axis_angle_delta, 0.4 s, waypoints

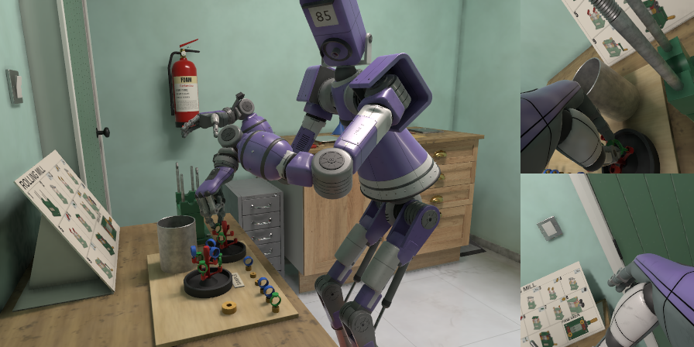R 527 -214 1079, 47 74 -49, 88 -45 16, 96, tips 15 -12 123, 21 106 124, 4 106 125, -13 107 122. L 556 190 892, -13 21 -97, -87 -50 1, 2, tips 15 -33 124, 16 -57 126, 7 -43 68, -10 -41 59. Base. Camera 707 1115 1224, -28 -94 -22, -96 29 -3

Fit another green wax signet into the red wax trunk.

right position: 0.0 0.0 0.0; thumb: 0.0 0.0 0.0; ring: 0.0 0.0 0.0
left position: 0.1 0.0 -0.6; gripper: 0.0; thumb: 0.1 -0.4 -0.1; index: 0.1 0.4 -0.1; middle: 0.0 0.0 0.0; ring: 0.0 0.0 0.0
base: 0.0 0.0 0.0
